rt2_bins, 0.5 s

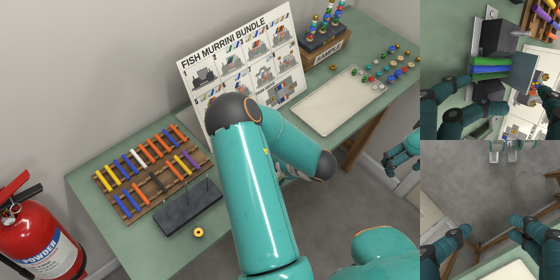R 362 -158 166, 0 0 -100, 0 100 0, 50, tips 0 -34 146, 12 33 147, -12 33 147. L 475 155 58, 53 35 -77, 58 52 63, 67, tips 0 75 145, 12 -33 147, -12 15 123. Base. Camera -33 358 933, 57 -6 -82, -11 -99 0

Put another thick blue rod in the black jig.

0 128 128 128 128 128 128 154 128 128 128 128 128 128 128 128 128 125 126 128 129 127 129 130 128 127 128 128 128 128 128 128 128 128 128 128
